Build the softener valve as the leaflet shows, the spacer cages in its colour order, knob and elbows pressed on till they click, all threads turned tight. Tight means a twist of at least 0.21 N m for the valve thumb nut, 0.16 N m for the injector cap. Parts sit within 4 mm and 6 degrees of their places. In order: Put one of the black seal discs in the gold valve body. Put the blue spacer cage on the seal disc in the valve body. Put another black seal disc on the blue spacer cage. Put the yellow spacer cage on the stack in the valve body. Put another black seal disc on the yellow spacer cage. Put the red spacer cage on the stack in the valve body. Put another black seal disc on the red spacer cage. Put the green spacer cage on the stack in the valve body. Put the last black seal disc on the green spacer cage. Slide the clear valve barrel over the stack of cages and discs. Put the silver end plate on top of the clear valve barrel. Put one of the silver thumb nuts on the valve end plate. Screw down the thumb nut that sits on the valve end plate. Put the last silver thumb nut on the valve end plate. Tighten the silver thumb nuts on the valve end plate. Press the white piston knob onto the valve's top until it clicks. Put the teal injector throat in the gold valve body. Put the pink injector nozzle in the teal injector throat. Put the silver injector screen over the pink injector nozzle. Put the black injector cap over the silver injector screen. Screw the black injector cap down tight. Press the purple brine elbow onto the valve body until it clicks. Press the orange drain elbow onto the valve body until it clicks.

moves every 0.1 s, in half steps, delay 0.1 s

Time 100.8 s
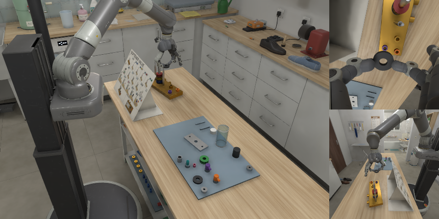C535 R499683639498600499577502563031t500470659i530595676m500525661r470595676e443572573

R461524605503504499500
R468522582502504501500
R479522556
R492514529503502499500
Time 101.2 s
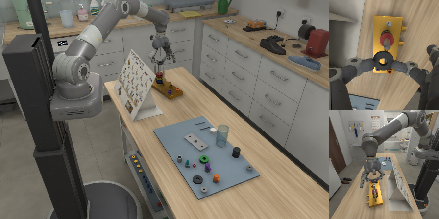C535 R490689660498600499580502560031t500470659i530595676m500525661r470595676e441587583

hold
R501498498
hold
hold
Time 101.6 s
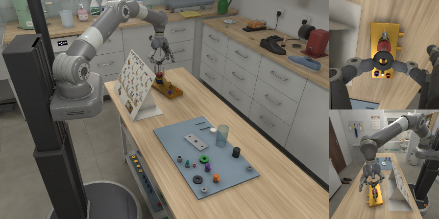C535 R490690662499600500580501560031t500470659i530595676m500525661r470595676e441588583

R500512500
R501524498
R501536498
R500542500
